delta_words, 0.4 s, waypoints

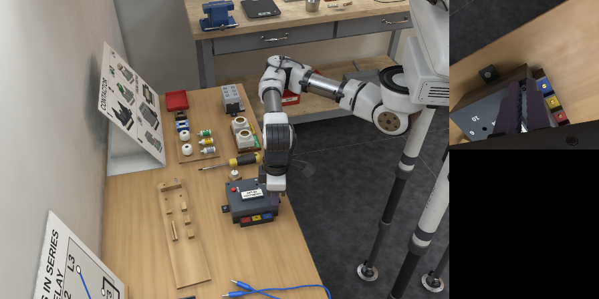R 89 860 748, 0 100 0, -8 0 -100, 8. Base. Camera 926, -4 67 74, 100 6 0

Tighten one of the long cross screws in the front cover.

R down 1 cw 55 close 7 B500500500
